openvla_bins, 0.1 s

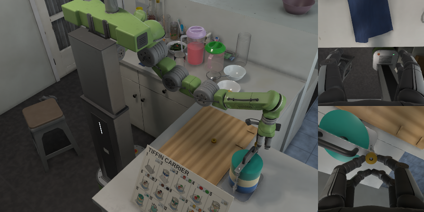R 464 173 1359, 4 75 65, 26 -64 72, 22, tips 18 -18 147, 18 20 147, -18 7 142, -18 -6 142. L -110 -392 2122, 4 75 66, 75 42 -52, 126, tips 18 74 147, 18 -74 147, -18 -74 147, -18 74 147. Base. Camera 1253, -5 -75 -66

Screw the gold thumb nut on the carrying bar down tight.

128 128 129 128 121 122 18 128 125 129 128 133 129 128 130 128 128 126 128 128 128 128 128 128 128 255 128 128 128 128 128 128 128 128 128 128 128 128 128 128 128
